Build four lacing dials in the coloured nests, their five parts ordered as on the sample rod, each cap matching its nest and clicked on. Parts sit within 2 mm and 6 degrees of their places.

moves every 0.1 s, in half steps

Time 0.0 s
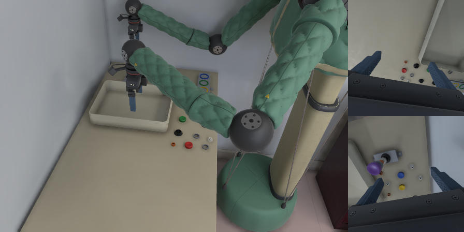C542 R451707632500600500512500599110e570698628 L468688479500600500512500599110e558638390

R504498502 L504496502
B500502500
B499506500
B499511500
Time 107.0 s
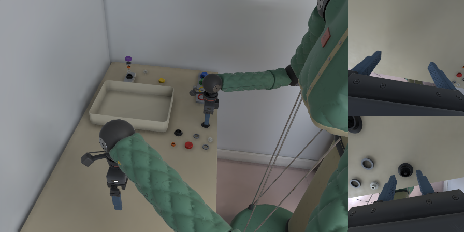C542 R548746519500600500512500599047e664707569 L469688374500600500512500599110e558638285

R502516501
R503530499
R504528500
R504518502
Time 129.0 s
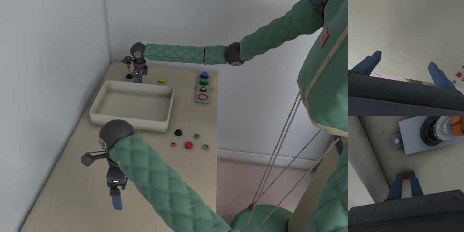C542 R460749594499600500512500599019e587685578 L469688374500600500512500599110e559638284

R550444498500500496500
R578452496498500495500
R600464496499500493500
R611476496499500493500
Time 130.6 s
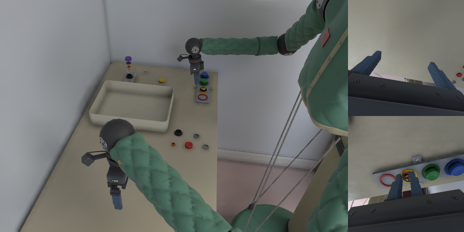C542 R540739590517599498512500599019e658681603 L469688374500600500512500599110e558638285

R545510495498500495500
R529512496
R517514497
R510510498
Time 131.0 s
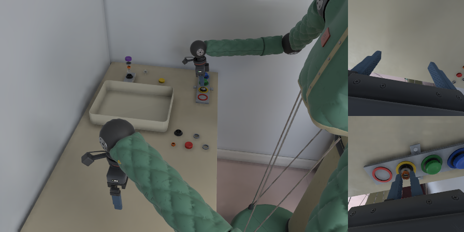C542 R548742590520598497512500599019e663681603 L469688374500600500512500599110e558638285

hold
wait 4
R501496498
hold
hold
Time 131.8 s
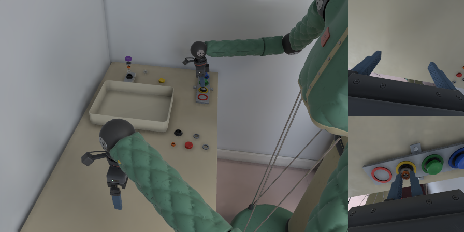C542 R549742589520598497512500599019e664681603 L469688374500600500512500599110e558638285

hold
R503500499
R505504498
R508506497
R508508497
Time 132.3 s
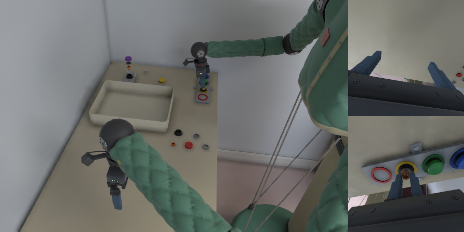C542 R549744589520598497512500599019e664681603 L469688374500600500512500599110e558638285

R505508498
R503508499
R502506501
R503502499
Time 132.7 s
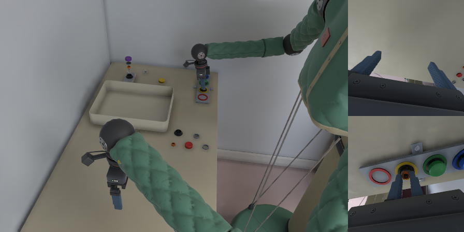C542 R550746589520598497512500599019e665681603 L469688374500600500512500599110e558638285

R505498498
R507498499
R507498499501500507500
R504500500502500514500
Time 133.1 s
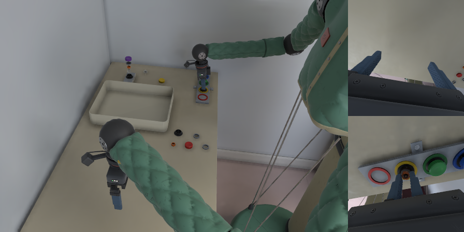C542 R551746589518598498512500599019e667681603 L469688374500600500512500599110e558638285

R504504500503500521500
R501506498504500529500
R500504500504500524500
hold
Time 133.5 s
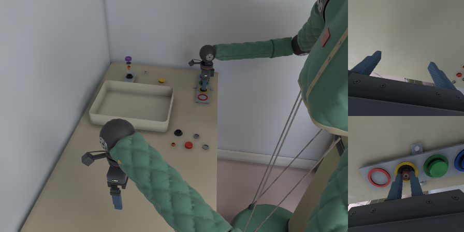C542 R551747589500600500512500599019e676680601 L469688374500600500512500599110e558638285

hold
hold
hold
R503498499500500500510
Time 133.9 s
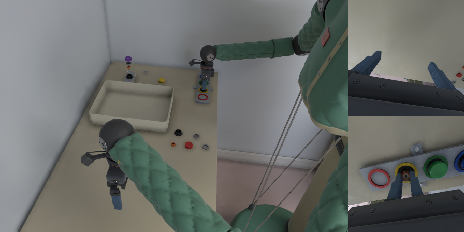C542 R550747589500600500512500599019e676680601 L469688374500600500512500599110e558638285

hold
hold
hold
hold
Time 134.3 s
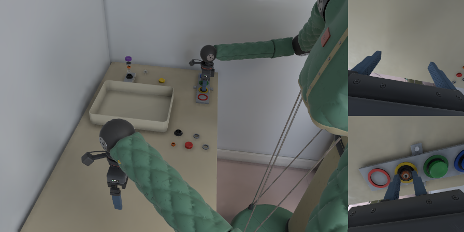C542 R551748589500600500512500599029e676680601 L469688374500600500512500599110e558638285

R501484498
R501468498
R497466479
R492472447500500500518
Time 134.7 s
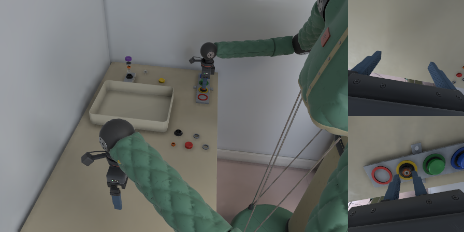C542 R550743587500600500512500599029e676680602 L469688374500600500512500599110e558638285

R490480421
R486488406
R483492403e461546461
R483494398
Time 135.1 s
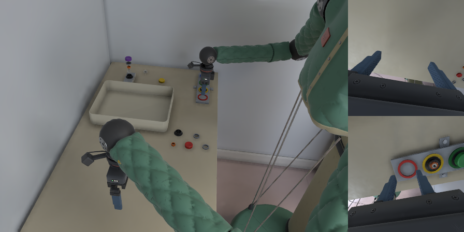C542 R547740568500600500512500599047e671687596 L469688374500600500512500599110e558638285

R484494401
R486496402
R484498401
R483498403
